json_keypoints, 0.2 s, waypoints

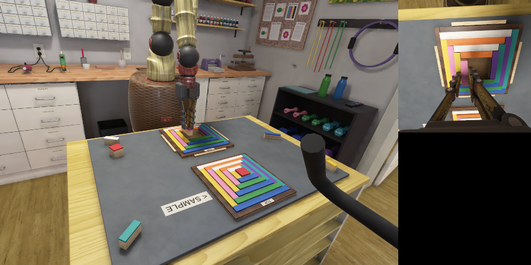R 463 34 952, 8 2 -100, -17 99 1, 18. Base. Camera 1253 -233 1322, -83 34 -44, 34 94 9
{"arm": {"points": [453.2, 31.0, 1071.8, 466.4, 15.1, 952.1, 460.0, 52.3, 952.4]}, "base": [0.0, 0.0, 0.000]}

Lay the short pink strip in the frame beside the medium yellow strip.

{"arm": {"points": [453.2, 31.5, 1068.3, 466.0, 18.2, 948.6, 460.5, 50.3, 948.9]}, "base": [0.0, 0.1, 0.000]}
